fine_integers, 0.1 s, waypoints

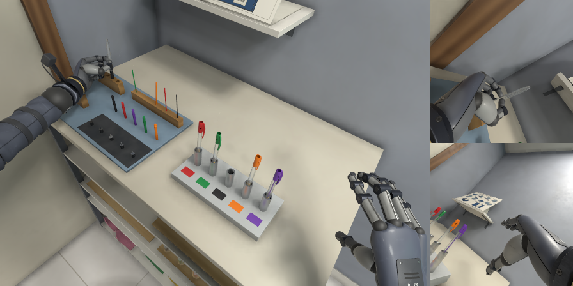R 541 -253 180, 67 60 -43, 32 28 90, 96, tips 15 -12 123, 21 106 124, 4 106 125, -13 107 122, -28 104 102. L 625 509 115, 97 -25 4, -25 -96 10, 0, tips 17 -36 107, 19 -53 108, 6 -44 64, -10 -42 58, -22 -41 52. Base. Camera 214 -182 553, 58 38 -72, 61 -79 8
54110,-25294,18021,9551,21346,13547,9600,1497,-1207,12305,2110,10569,12422,395,10636,12531,-1254,10674,12161,-2816,10439,10221,62523,50903,11549,20113,-1577,20684,0,1706,-3560,10693,1889,-5324,10802,642,-4449,6392,-971,-4175,5774,-2161,-4136,5229,0,0,0

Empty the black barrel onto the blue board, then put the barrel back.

54113,-25307,18091,9553,21346,13548,9600,1492,-1200,12307,2112,10562,12425,393,10631,12533,-1256,10666,12164,-2816,10434,10224,62396,50932,11613,19876,-1480,20817,29,1792,-3976,10498,1930,-4938,10581,640,-4453,6387,-988,-4119,5787,-2110,-4099,5265,-14,4,1
